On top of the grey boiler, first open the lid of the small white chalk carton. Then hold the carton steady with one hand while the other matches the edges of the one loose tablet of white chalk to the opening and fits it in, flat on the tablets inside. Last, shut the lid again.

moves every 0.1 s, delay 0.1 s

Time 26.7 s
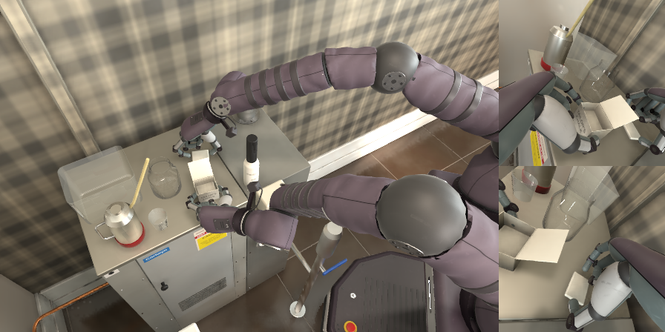C553 R462699406500600500401500483033t515507626i515576627m506535580r491532570l478532563e567607388 L470695371470547583594500534034t515494640i515426641m507464571r491467563l478467556e551596301

R501507499
R501506499
R501506499
R501506500
R501499500
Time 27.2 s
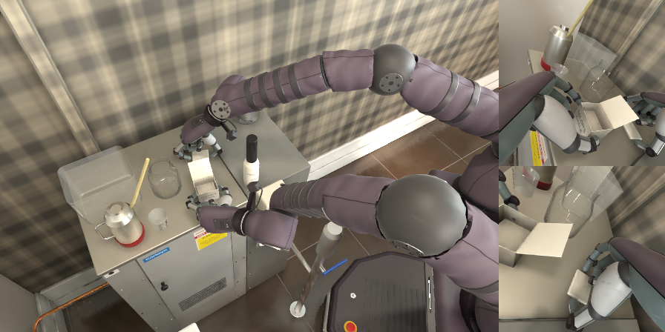C553 R462702406500600500401500483033t515507626i515576627m506535580r491532570l478532563e567609389 L470695371470547583594500534034t515494640i515426641m507464571r491467563l478467556e551596301

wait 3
Rt501501500
hold
Rt500501499i500499498
R501500499t499510496i500495496
R501501499
R501502499t500504497i500496498
Rt500498501i500498500
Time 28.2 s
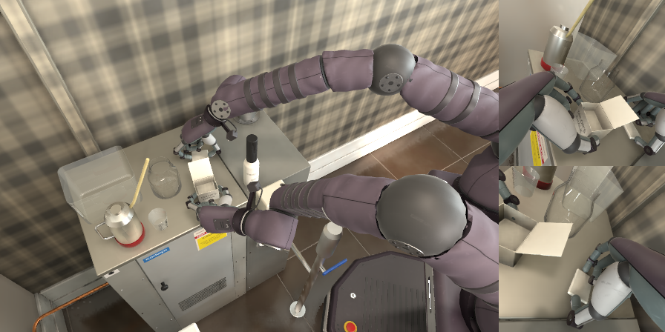C553 R462702406500600500401500483025t515514623i515573624m506535580r491532570l478532563e567609389 L470695371470547583594500534034t515494640i515426641m507464571r491467563l478467556e551596301

Rt500499501i500496499m500500497r500500498l500500498
Rm500500496r500500497l500500497
Rt501506498i501494498m500500496r500500496l500500497
Rm500500497r500501497l500501497
Rr500501498
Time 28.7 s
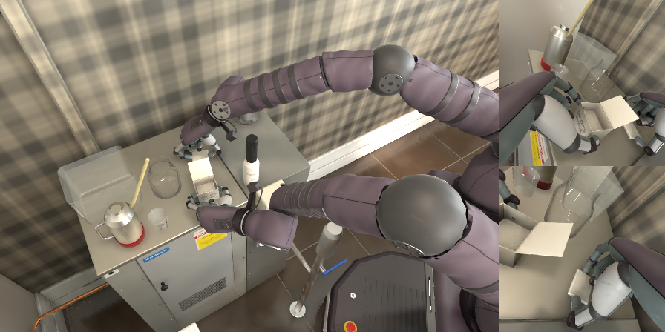C553 R462703406500600500401500483026t515512622i515572623m506535576r491532567l478532560e567609389 L470695371470547583594500534034t515494640i515426641m507464571r491467563l478467556e551596301

Rm500501498r500501498
R501500500
R501496500
R501492500t499505499i501493498m500500498r500501499l500501498
R501488499
R501484499t499507499i501491497m500500497r500501498l499501498
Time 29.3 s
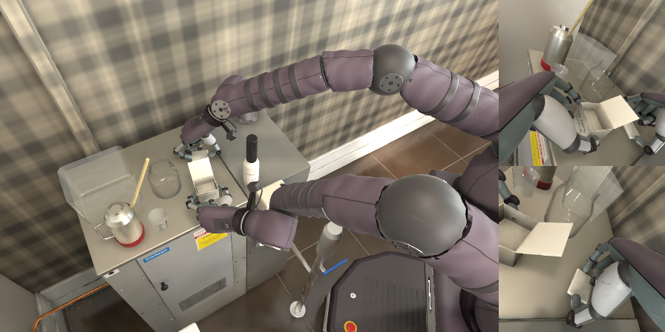C553 R462702406500600500401500483026t516514622i515572623m506536573r491534564l478533558e567609389 L470695371470547583594500534034t515494640i515427641m507464571r491467563l478467556e551596301

R502478498
R502471496498499500500t499508499i501490497m500501498r499501497l500501498
R503461491495496499500
R504454485492494498500t500510498i502489496m500501498r500501498l500501498
R506448477489492497500
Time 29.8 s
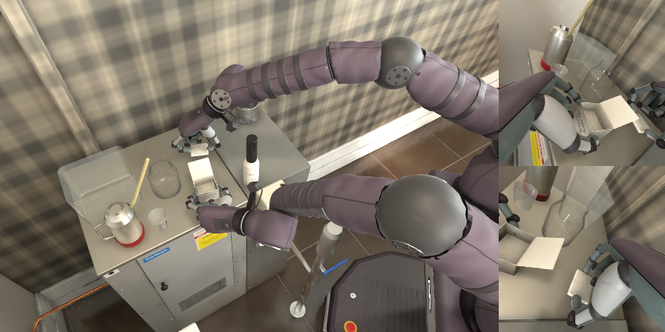C553 R462694405500600499402500482026t515513622i515572623m506536570r491535561l477534555e569604389 L470695371470547583594500534034t515494640i515426641m507464571r491467563l478467556e551596301

R508449468487491497500m501500497r500501498l499501498
R510463455487491497500
R512481446489491497500
R513500442491493497500
R512512445493495498500
